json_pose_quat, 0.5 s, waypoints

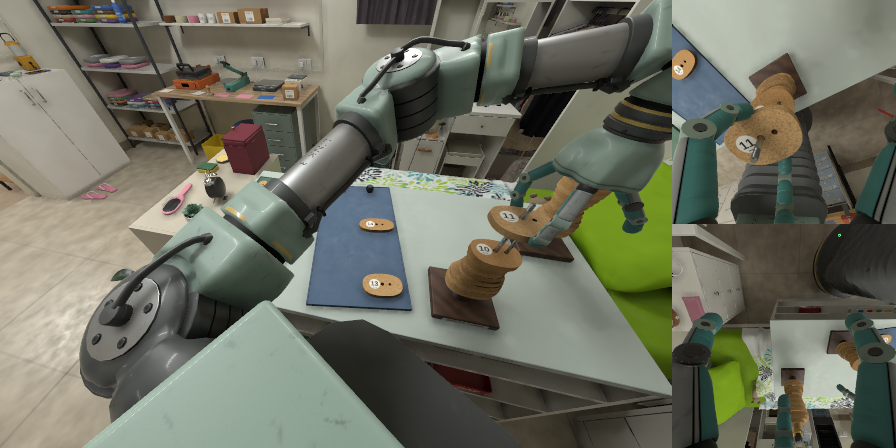R 465 -369 431, 0 0 -100, 0 100 0, 142, tips 0 -82 147, 71 41 147, -71 41 147. L 507 -16 282, -1 3 -100, 51 -86 -4, 123, tips 0 112 126, 42 -23 147, -43 -23 147. Base. Head 43 45. Camera 86 54 542, 51 48 -71, 68 -73 0
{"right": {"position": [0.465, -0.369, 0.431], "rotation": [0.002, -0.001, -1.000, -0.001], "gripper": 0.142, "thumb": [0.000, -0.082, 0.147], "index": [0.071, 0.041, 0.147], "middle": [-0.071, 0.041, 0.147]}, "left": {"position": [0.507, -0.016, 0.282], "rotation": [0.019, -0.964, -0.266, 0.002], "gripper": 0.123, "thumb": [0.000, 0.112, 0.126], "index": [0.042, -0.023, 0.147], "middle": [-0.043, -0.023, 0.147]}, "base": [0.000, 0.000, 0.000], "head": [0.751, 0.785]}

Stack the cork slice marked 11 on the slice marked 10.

{"right": {"rotation": [0.001, 0.000, -1.000, -0.001]}, "left": {"position": [0.506, -0.016, 0.258], "rotation": [0.067, -0.962, -0.265, 0.015], "gripper": 0.108, "index": [0.018, -0.020, 0.143], "middle": [-0.018, -0.020, 0.143]}}
